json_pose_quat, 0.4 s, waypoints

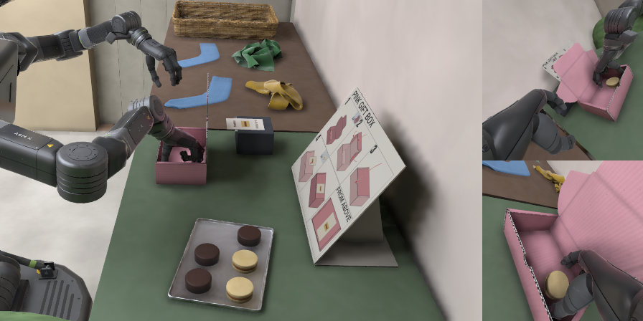R 557 -31 32, 0 0 -100, 88 48 0, 86, tips 15 -4 125, 24 97 126, 6 97 125, -10 40 66, -22 40 59. L 525 242 171, 26 -22 -94, -73 59 -34, 52, tips 15 -13 124, 24 -80 125, 7 -80 125, -10 -40 66, -21 -39 60. Base. Camera 517 -1250 760, 15 85 -50, 99 -14 6
{"right": {"position": [0.557, -0.031, 0.032], "rotation": [0.000, -0.510, -0.860, -0.001], "gripper": 0.086, "thumb": [0.015, -0.004, 0.125], "index": [0.024, 0.097, 0.126], "middle": [0.006, 0.097, 0.125], "ring": [-0.010, 0.040, 0.066], "little": [-0.022, 0.040, 0.059]}, "left": {"position": [0.525, 0.242, 0.171], "rotation": [0.073, -0.427, 0.888, -0.158], "gripper": 0.052, "thumb": [0.015, -0.013, 0.124], "index": [0.024, -0.080, 0.125], "middle": [0.007, -0.080, 0.125], "ring": [-0.010, -0.040, 0.066], "little": [-0.021, -0.039, 0.060]}, "base": [0.000, 0.000, 0.000]}

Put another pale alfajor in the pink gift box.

{"right": {"position": [0.546, -0.042, 0.121], "rotation": [0.000, -0.510, -0.860, 0.000], "little": [-0.021, 0.039, 0.060]}, "left": {"rotation": [0.074, -0.426, 0.888, -0.157], "ring": [-0.010, -0.040, 0.067]}}
